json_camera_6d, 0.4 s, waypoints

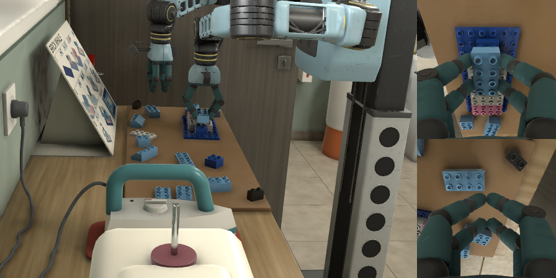R -148 -154 1781, -6 95 32, -32 -32 89, 0, tips 18 -8 130, 19 8 130, -19 8 130, -19 -7 130. L -17 -70 1602, -6 95 32, -100 -4 -8, 25, tips 19 19 130, 19 -21 131, -19 -21 131, -19 20 130. Base. Camera 506, 6 -95 -31
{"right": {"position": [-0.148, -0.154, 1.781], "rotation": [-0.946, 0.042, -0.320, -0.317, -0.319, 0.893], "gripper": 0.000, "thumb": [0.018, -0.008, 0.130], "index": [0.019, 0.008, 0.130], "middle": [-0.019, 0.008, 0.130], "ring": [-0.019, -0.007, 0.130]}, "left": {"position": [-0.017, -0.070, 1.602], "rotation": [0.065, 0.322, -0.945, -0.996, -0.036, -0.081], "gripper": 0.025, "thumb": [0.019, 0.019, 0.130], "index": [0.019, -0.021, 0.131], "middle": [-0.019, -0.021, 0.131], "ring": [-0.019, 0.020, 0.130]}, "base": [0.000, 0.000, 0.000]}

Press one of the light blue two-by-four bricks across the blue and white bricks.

{"right": {"position": [-0.148, -0.154, 1.781], "rotation": [-0.946, 0.042, -0.320, -0.317, -0.319, 0.893], "gripper": 0.080, "thumb": [0.018, -0.048, 0.132], "index": [0.019, 0.049, 0.131], "middle": [-0.019, 0.047, 0.131], "ring": [-0.019, -0.046, 0.131]}, "left": {"position": [-0.019, -0.061, 1.603], "rotation": [0.058, 0.335, -0.941, -0.997, -0.023, -0.069], "gripper": 0.010, "thumb": [0.019, -0.005, 0.119], "index": [0.019, 0.016, 0.109], "middle": [-0.019, 0.017, 0.109], "ring": [-0.019, -0.016, 0.110]}, "base": [0.000, 0.000, 0.000]}
